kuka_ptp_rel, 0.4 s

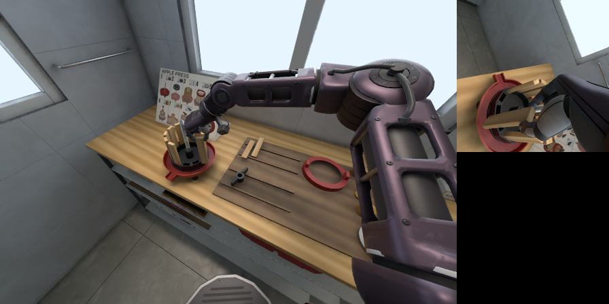R joints 113 20 -109 92 110 -41 -23, 522 74 207, 27 -4 -96, 9 100 -1, 12, tips 12 22 105, 13 56 105, 5 37 54, -8 35 47, -18 35 43. Torso joints 602. Base. Camera 133 -5 526, 71 -3 -70, -4 -100 0

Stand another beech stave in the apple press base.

PTP_REL {A1 -3.72, A2 -9.24, A3 4.49, A4 -9.84, A5 4.46, A6 -3.61, A7 -5.65}
GRIP(0.0)
SET_torso({t1 0.8})
